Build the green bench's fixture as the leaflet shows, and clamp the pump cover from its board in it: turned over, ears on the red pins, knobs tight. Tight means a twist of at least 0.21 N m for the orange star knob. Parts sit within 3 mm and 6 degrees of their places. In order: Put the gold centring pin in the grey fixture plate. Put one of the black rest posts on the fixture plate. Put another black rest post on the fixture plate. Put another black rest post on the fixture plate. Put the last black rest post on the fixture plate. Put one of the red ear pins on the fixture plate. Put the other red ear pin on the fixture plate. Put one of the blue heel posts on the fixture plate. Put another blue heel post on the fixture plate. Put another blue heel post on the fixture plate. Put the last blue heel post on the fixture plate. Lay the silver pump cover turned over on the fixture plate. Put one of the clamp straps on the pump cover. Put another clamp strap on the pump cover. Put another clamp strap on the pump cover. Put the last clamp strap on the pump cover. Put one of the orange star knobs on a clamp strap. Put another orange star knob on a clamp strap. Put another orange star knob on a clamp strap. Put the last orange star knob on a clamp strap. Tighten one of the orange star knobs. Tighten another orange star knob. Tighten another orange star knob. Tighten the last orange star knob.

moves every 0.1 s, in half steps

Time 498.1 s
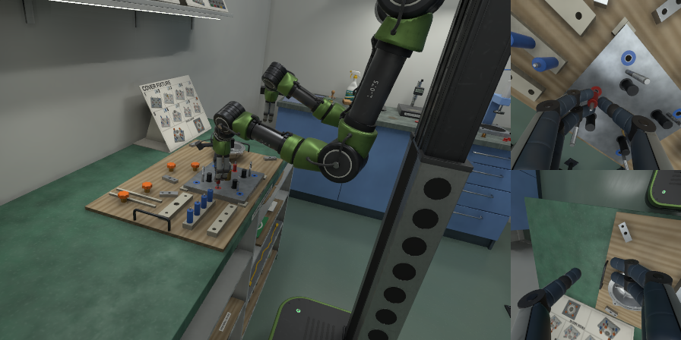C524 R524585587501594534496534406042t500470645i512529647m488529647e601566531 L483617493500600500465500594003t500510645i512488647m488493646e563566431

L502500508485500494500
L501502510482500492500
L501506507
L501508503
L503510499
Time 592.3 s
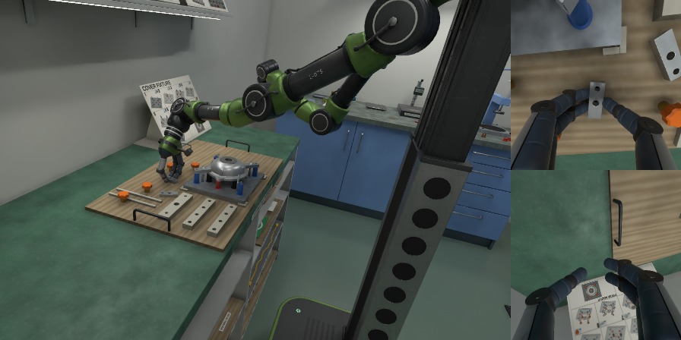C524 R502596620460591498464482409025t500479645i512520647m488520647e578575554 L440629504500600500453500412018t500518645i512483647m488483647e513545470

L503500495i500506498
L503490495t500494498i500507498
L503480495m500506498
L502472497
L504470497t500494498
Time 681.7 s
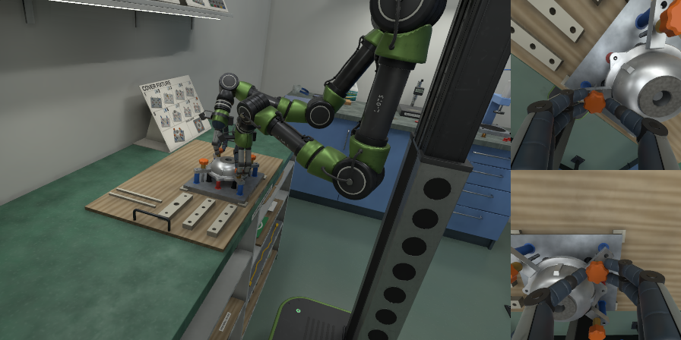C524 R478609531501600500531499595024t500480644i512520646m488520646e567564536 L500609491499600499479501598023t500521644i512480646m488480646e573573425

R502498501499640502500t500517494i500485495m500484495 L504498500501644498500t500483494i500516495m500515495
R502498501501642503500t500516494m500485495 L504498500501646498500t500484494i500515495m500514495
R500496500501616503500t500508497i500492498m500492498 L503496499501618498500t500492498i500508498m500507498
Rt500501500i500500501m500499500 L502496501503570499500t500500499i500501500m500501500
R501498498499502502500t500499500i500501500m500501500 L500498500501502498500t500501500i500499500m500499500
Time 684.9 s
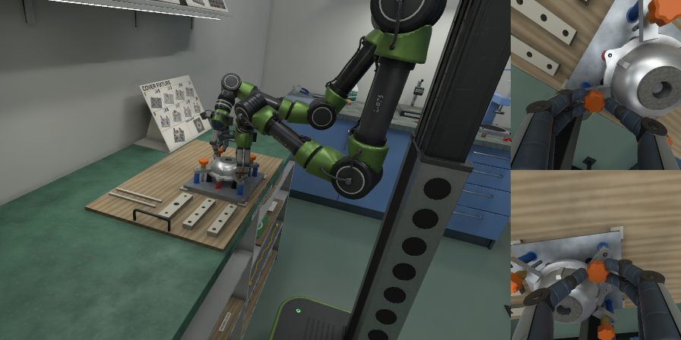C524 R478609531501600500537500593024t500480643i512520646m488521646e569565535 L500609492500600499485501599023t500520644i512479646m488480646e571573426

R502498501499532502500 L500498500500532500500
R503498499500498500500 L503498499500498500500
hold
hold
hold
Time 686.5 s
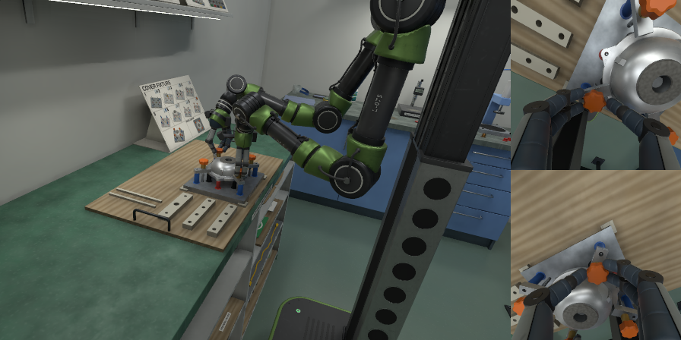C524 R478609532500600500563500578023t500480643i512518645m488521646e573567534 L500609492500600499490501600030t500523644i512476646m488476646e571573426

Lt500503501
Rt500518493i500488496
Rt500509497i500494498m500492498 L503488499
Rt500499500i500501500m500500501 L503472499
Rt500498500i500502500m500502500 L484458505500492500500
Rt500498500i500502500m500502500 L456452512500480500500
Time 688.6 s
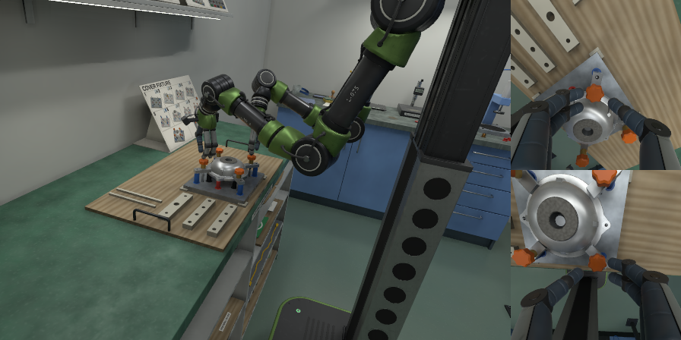C524 R510600521499600500514500599035t500473645i512525647m488525646e594572531 L469600501500600500447500585034t500526645i512475646m488475646e548568441

hold
hold
hold
R501508498500494500500 L501506498500494500500
R501516498500488500500 L503516499500488500500
R501528498500482500500 L503528499500482500500
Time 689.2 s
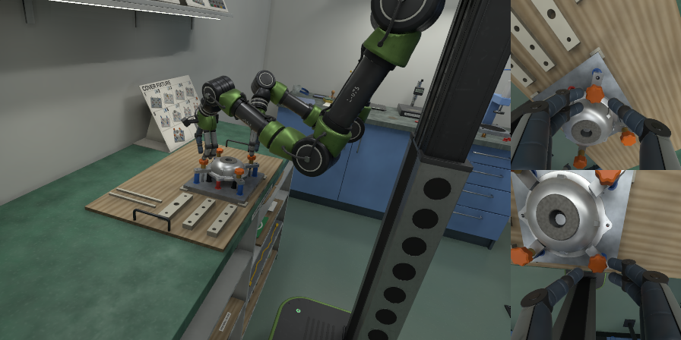C524 R510602521500600500510500599035t500473645i512525647m488525646e594572531 L469602501500600500443500582034t500526645i512475646m488475646e548568441

R502532501500478500500 L503534499500478500500
R502532501500478500500 L503530499500478500500
R500524500500482500500t500504500i500496500m500496500 L503524499500482500500t500497500i500504500m500503500
R500514500500492500500t500505500i500495500 L503514499500492500500t500496500m500504500
R501506498500508500500t500505500i500495500m500496500 L501506498500508500500i500504500
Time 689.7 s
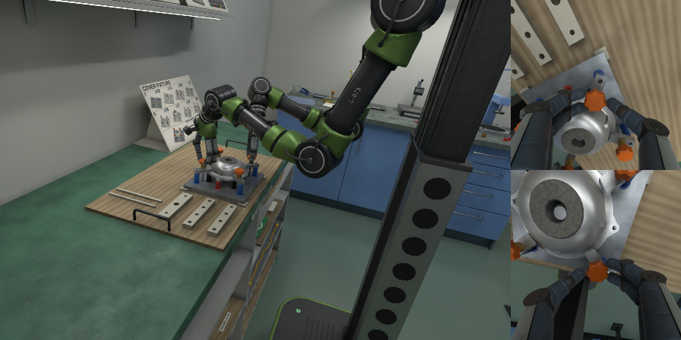C524 R510607521500600500498500600030t500476645i512523647m488523646e593572531 L469607501500600500434500575030t500524645i512477646m488477646e550569440

R501502498500548500500t500502499i500498499m500499500 L503502499500548500500t500499500i500501500m500501500
R501500498500592500500t500506498i500494498m500495499 L503500499500590500500t500491497i500507498m500506498
R503500499500624500500t500512495i500491497m500490497 L503498499500624500500t500484494i500512496m500511496
R503500499500640500500t500514495i500490497m500488496 L503496499502638501500t500482493i500514495m500512496
R503498499499644502500i500490497 L503496499502644501500i500514495
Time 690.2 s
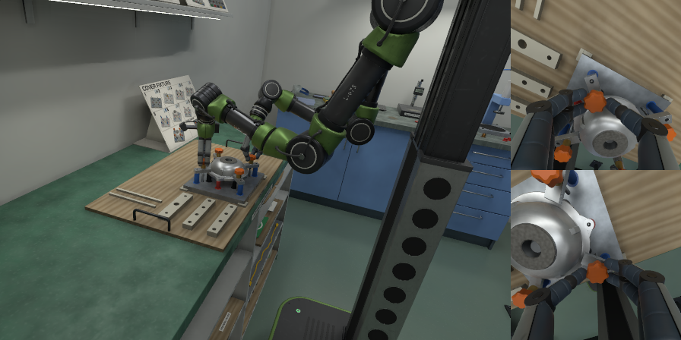C524 R509608522501600500566499575025t500479644i512520646m488521646e603573530 L469608501500600499501501600024t500521644i512479646m488481645e544567441

R503498499501638503500t500510497i500493498m500492498 L503496499503638499500t500487495i500511496m500509497
R501498498500596504500t500503499i500498499m500498499 L503496499501596498500t500496499i500504499m500503499
R501498498500540504500t500499500i500501500m500501500 L503496499501538498500t500501500i500499500m500499500
R504498497499468502500t500498500i500502500m500502500 L500496500501466498500t500502500i500498500m500498500
R504498497500412500500m500501500 L500496500500412500500m500499500
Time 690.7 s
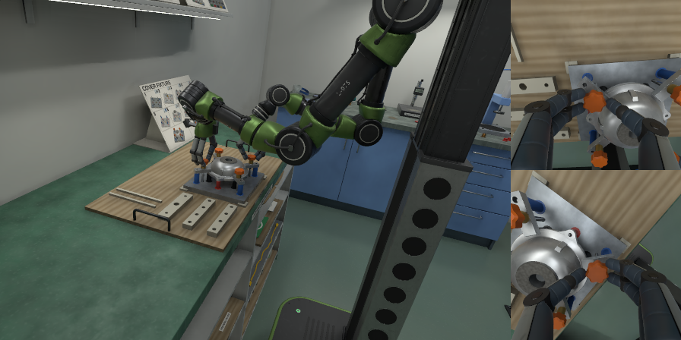C524 R509608522500600500589500545029t500477645i512522646m488523646e609573530 L469608501500600500539500592028t500523644i512477646m488478646e537563444

R504498497500376500500 L501498498500376500500
R502498497499360502500 L501498498500362500500
R501498498499356502500 L501498498502356501500
R501498498499362502500t500498501i500501501m500497501 L500498500501364503500t500502501i500503501m500502501
R500498500498406499500t500503500i500497500m500497500 L500498500501406503500t500499500i500501500m500500501
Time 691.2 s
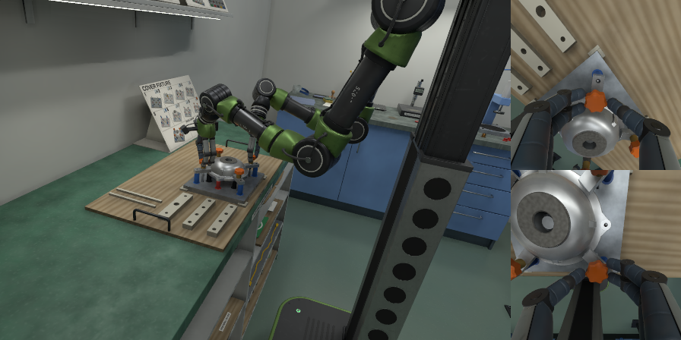C524 R510608522499600500510500599030t500476645i512523647m488523647e597572531 L469608501501600499443501582030t500525645i512478646m488479646e549568440

R501498498499462497500t500512496i500490497m500490497 L502498501501462503500t500491498i500507498m500505499
R501498498499534497500t500521492i500483494m500484494 L502498501501534503500t500481494i500513496m500513496
R501498498501588498500t500520492i500484494m500484494 L504500500500588500500t500478491i500517494m500517494
R500496500500624500500t500516494i500486496m500486495 L505498498500624500500t500480492
R500496500500640500500m500486496 L505498498500640500500
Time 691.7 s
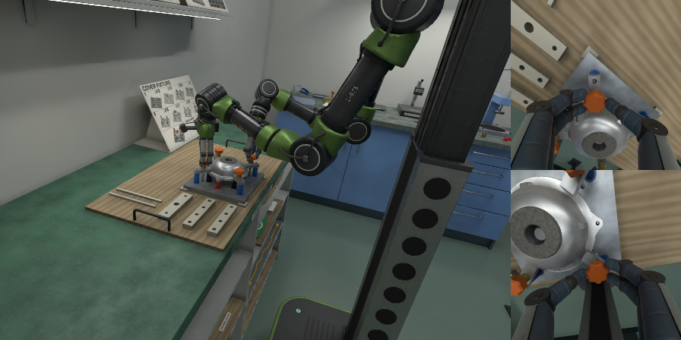C524 R509608522501600500549499587024t500480644i512521646m488521646e600573530 L469608501500600499480501598024t500521644i512480646m488480646e547568441

R502496501501646503500t500516494i500485495m500485495 L505498498501646498500t500482493i500515495m500514495
R502496501501638503500t500512496i500489497m500489497 L505498498501638498500t500487496i500511497m500511497
R500496500500594504500t500504499i500496499m500497499 L504498497501596498500t500495499i500504499m500504499
R501496498501538503500t500499500i500501500m500501500 L503498499501538498500t500501500i500499500m500499500
R503498499501466503500t500498500i500502500m500502500 L503498499501466498500t500502500i500498500m500498500
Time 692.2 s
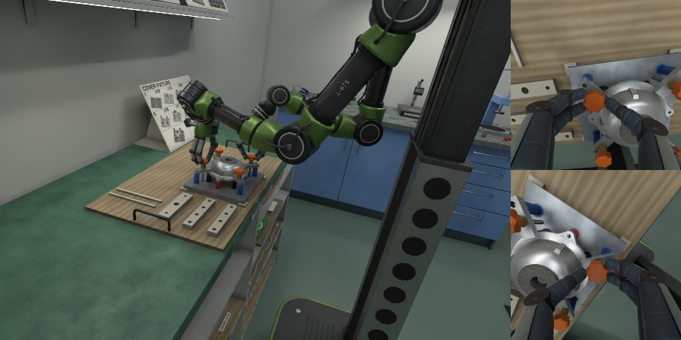C524 R509608522500600500594500535027t500478644i512522646m488522646e610573530 L469608501500600500549501587027t500522644i512478646m488479646e536563445

R504498497502412501500 L501498498500410500500i500499500m500499500
R504500497500376500500 L501498498500376500500
R502498497500362500500 L500498500502362501500
R501498498498356499500 L500498500502358501500
R501498498498362499500t500498501m500497500 L500498500501364503500t500502501i500503500m500502500
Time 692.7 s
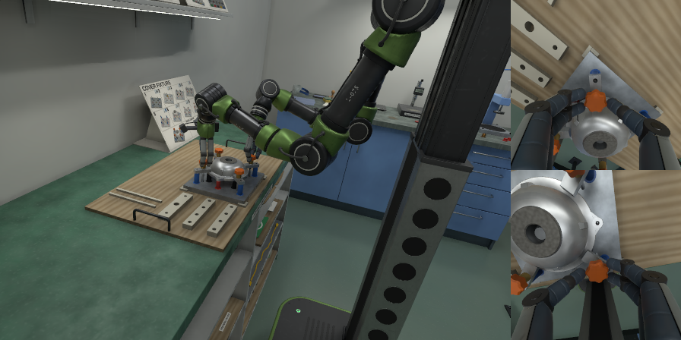C524 R510608521500600501529499596029t500477644i512523646m488523646e600573530 L469608501501600499460501592029t500524644i512477646m488478646e547568441

R501498498498404499500t500506499i500494499m500494499 L500498500501406503500t500497499i500503499m500503499
R503498499498460499500t500515495i500487496m500487496 L502498501501462503500t500488497i500509498m500509498
R500498500500534500500t500522491i500482494m500483494 L502498501502534501500t500480492i500514495m500515495
R500498500501590498500t500518492i500484494 L504498500500588500500t500483494m500514495
R500498500500626500500t500514495i500487496m500487496 L504498500500624500500t500483494i500515495m500515495
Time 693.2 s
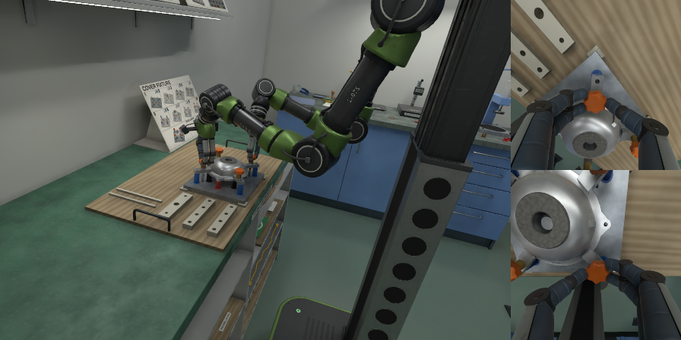C524 R509608521500600501530499595024t500480644i512521646m488520646e597572531 L469608501500600499461501592024t500521644i512480646m488481646e549568440

R500498500500640500500t500511497i500490497m500489497 L504498500502640501500t500483494
R502498501499644502500i500489497 L505498498503644499500t500482493i500515495m500515495
R500498500501636503500t500509497i500491497m500491497 L505498498503636499500t500486495i500512496m500511496
R500498500501594503500t500504499i500497499m500497499 L504498500501594498500t500495499i500504499m500504499
R501498498501538503500t500500499i500501500m500501500 L504498500501538498500t500501500i500499500m500499500
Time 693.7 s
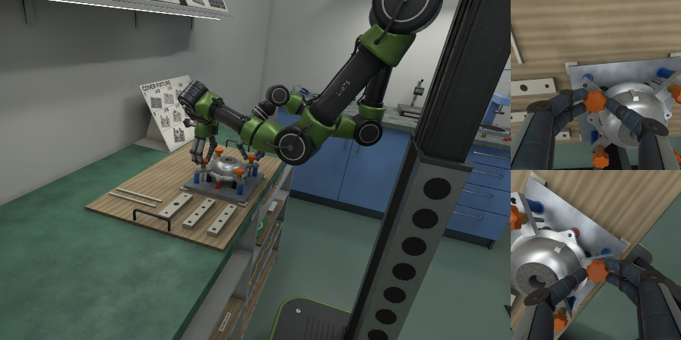C524 R509608522500600500594500534026t500479644i512522646m488521646e609573530 L469608501500600500549500587025t500522644i512479646m488480646e537563444

R503498499499466502500t500499500i500502500m500502500 L503498499501466498500t500502500i500499500m500499500
R504498497500412500500t500499500 L501498498500412500500
R504498497500376500500 L501498498500374500500
R504498497500360500500 L500498500500360500500
R503498499499354502500 L500498500501354503500t500499500
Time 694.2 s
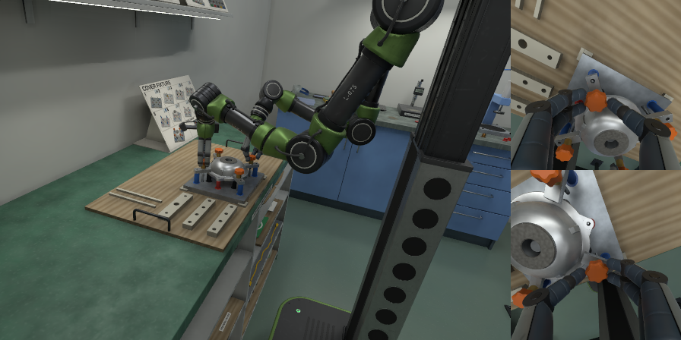C524 R510608521500600501549499587029t500477644i512523646m488523646e603573530 L469608501501600499481501598029t500524644i512478646m488479646e544567441

R503498499497362501500t500498501i500497500m500497500 L499498502501362503500t500503502i500502501m500501501
R501498498498406499500t500502500 L499498502503406504500t500494499i500505499m500505499
R501498498498462499500t500512496i500491497m500490497 L499498502503462504500t500485495i500511496m500511496
R501498498501534498500t500520492i500485495m500485495 L502498501501534503500t500477491i500517494m500517494
R500500500501588498500t500519492i500484494m500483494 L504498500499588502500t500481492i500516494m500516494
